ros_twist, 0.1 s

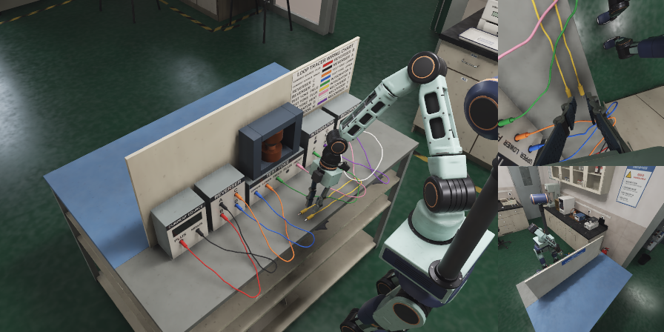R 415 83 893, 3 24 -97, -99 12 0, 24. Base. Camera -149 966 2096, 51 -50 -70, -70 -72 0

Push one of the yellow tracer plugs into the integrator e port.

twist: {linear: {x: -0.008, y: -0.011, z: -0.054}, angular: {x: -0.49, y: 0.10, z: 0.03}}
gripper: {position: 0.024}
cmd_vel: {linear: {x: 0.000, y: 0.000}, angular: {z: 0.00}}
